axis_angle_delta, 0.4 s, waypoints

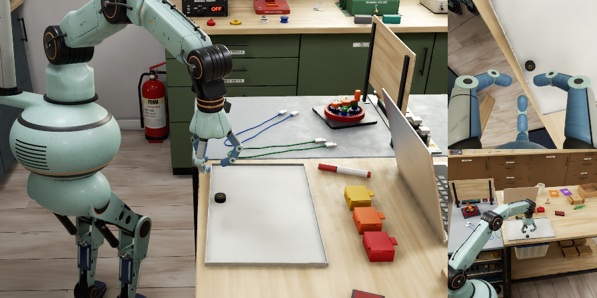R -308 -612 974, -1 -1 -100, -47 -88 1, 39, tips 0 -27 133, 24 14 133, -23 14 132. Base. Camera -1291 -1092 1621, 80 36 -48, 41 -91 0

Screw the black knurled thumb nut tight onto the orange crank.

position: 0.3 -1.7 -1.6; rotation: 0.03 0.00 1.00 23.1; gripper: 3.9; index: 0.0 0.0 0.0; middle: 0.0 0.0 0.0
